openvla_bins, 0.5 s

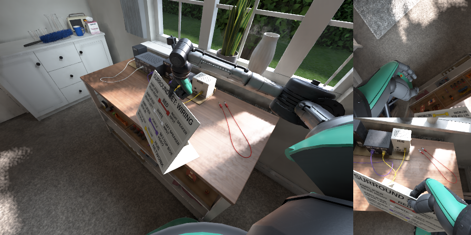R -22 -98 601, -57 50 65, 77 3 64, 0, tips 14 42 123, 20 54 125, 6 54 125, -9 40 59, -21 39 53. L -472 48 337, 39 14 91, 55 -83 -11, 22, tips 15 -28 125, 24 -65 126, 6 -65 126, -10 -40 66, -21 -39 59. Base. Head -24 44. Camera 619, 2 -69 -72

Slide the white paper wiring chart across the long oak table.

131 125 128 128 127 126 1 128 128 128 128 128 128 128 128 127 127 129 127 128 129 127 128 128 128 128 128 128 60 128 128 128 128 128 128 128 128 128 128 128 128 128 128 128 128 128 128 128 128
